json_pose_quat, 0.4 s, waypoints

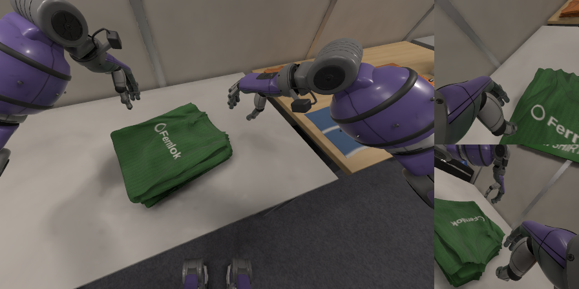R 501 -70 987, 16 19 -97, 58 77 25, 45, tips 15 17 124, 21 77 125, 4 77 125, -12 78 122. L 543 263 991, -22 -4 -98, -97 -11 22, 45, tips 15 -17 124, 21 -77 126, 4 -77 125, -12 -77 122. Base. Head 0 54. Camera 169 0 1272, 59 0 -81, 0 -100 0
{"right": {"position": [0.501, -0.070, 0.987], "rotation": [0.045, 0.317, 0.940, 0.118], "gripper": 0.045, "thumb": [0.015, 0.017, 0.124], "index": [0.021, 0.077, 0.125], "middle": [0.004, 0.077, 0.125], "ring": [-0.012, 0.078, 0.122]}, "left": {"position": [0.543, 0.263, 0.991], "rotation": [0.085, 0.743, -0.660, -0.069], "gripper": 0.045, "thumb": [0.015, -0.017, 0.124], "index": [0.021, -0.077, 0.126], "middle": [0.004, -0.077, 0.125], "ring": [-0.012, -0.077, 0.122]}, "base": [0.000, 0.000, 0.000], "head": [0.001, 0.943]}

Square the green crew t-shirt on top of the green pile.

{"right": {"position": [0.496, 0.010, 0.943], "rotation": [0.104, 0.431, 0.871, 0.210], "gripper": 0.046, "thumb": [0.015, 0.016, 0.124], "middle": [0.004, 0.076, 0.125], "ring": [-0.012, 0.077, 0.122]}, "left": {"position": [0.568, 0.111, 0.942], "rotation": [0.192, 0.854, -0.473, -0.105], "gripper": 0.046, "thumb": [0.015, -0.016, 0.124], "ring": [-0.012, -0.078, 0.122]}}
